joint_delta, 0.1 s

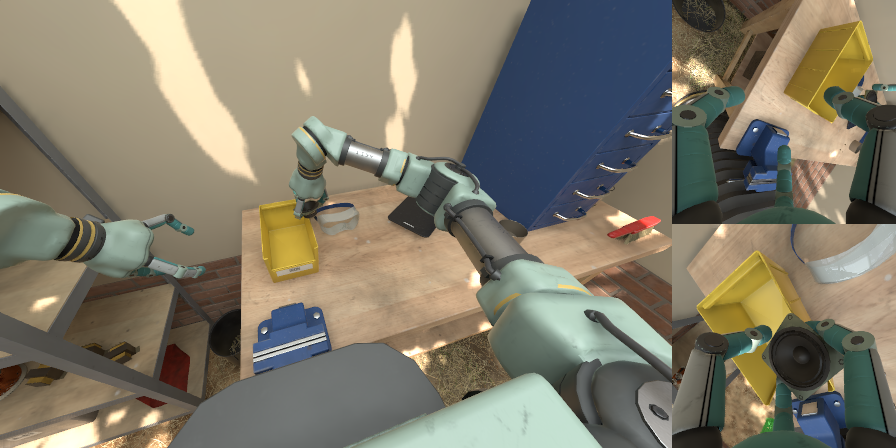R joints 82 23 -73 86 -145 107 -1, 622 -78 179, 31 12 -94, -84 -44 -33, 38, tips 0 -23 145, 26 14 146, -26 14 146. L joints 76 60 -62 129 -126 92 18, 469 202 230, 39 -37 -85, 83 -27 50, 92, tips 0 54 146, 46 -27 147, -47 -27 147. Torso joints 441. Camera 106 -22 601, 69 -20 -69, -28 -96 0

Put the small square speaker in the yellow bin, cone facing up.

R512411479435496482524503t500494502i498500502m501500501 L502500501500502502499501t500501500i500500500m500500499 T499
